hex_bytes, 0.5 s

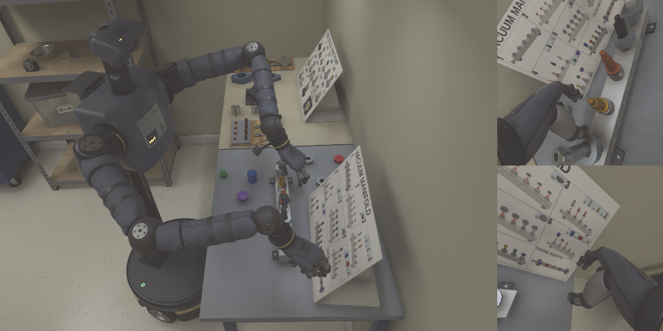R 101 911 525, 0 100 0, 94 0 -33, 58, tips 15 11 124, 24 83 125, 6 84 125, -10 40 66, -21 39 60. L 95 978 937, 1 99 11, -76 -7 64, 58, tips 9 -16 124, 24 -89 125, 6 -90 125, -10 -40 66, -21 -39 59. Base. Camera 1062, -5 69 72, 100 7 0

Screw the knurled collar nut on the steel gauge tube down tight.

8158087F78008008006598008008008008008008008008008008008008008008006A99517F09BB9DE7E536D8428787FA8008008008008008008008008008008008007FA8007FE
